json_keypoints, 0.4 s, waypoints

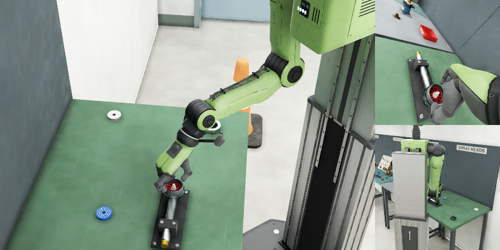R 430 -115 63, 0 0 -100, 99 10 0, 33, tips 15 14 110, 15 81 111, 6 43 69, -10 41 62. Camera 981 810 1207, -41 -64 -65, -84 54 0
{"arm": {"points": [430.0, -114.8, 182.6, 403.7, -117.6, 62.6, 456.6, -112.2, 62.7], "thumb": [14.7, 14.0, 109.7], "index": [15.3, 80.9, 110.9], "middle": [6.3, 43.5, 69.5], "ring": [-10.0, 41.1, 61.6]}}

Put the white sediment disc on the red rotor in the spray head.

{"arm": {"points": [429.1, -115.3, 187.6, 402.0, -118.2, 67.5, 457.0, -112.6, 67.7], "thumb": [14.9, 12.3, 110.4], "index": [15.4, 80.9, 111.1], "middle": [6.3, 43.5, 73.5], "ring": [-10.0, 40.1, 65.6]}}
